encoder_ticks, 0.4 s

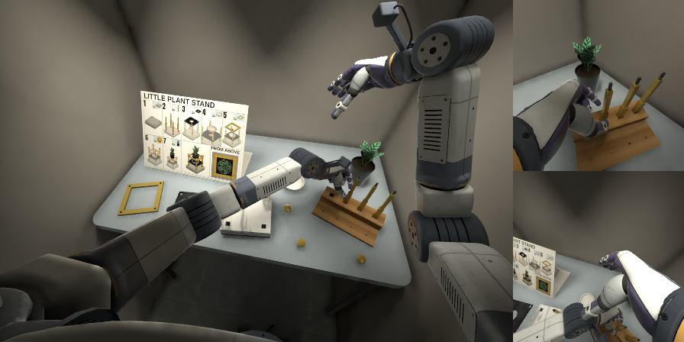R joints 57 12 -16 100 41 -101 46, 620 -81 1212, 0 53 -85, 100 0 0, 96, tips 15 -12 123, 21 106 124, 4 106 125, -13 107 122, -28 104 102. L joints 49 -2 -58 60 56 -43 31, 596 -202 910, -25 -57 -78, -91 41 0, 20, tips 15 -23 124, 15 -71 125, 7 -43 74, -9 -40 66, -22 -39 60. Torso joints 770. Base. Camera 127 15 1480, 65 13 -75, 19 -98 0
2697,2189,1861,3181,2514,903,2576,96,15,-12,123,21,106,124,4,106,125,-13,107,122,-28,104,102,2609,2024,1384,2728,2687,1561,2399,20,15,-23,124,15,-71,125,7,-43,74,-9,-40,66,-22,-39,60,770,0,0,2048

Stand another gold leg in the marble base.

2698,2189,1861,3180,2515,902,2576,96,15,-12,123,21,106,124,4,106,125,-13,107,122,-28,104,102,2615,2018,1347,2709,2699,1594,2410,20,15,-22,124,15,-72,125,6,-44,74,-9,-40,66,-21,-39,60,770,0,0,2048
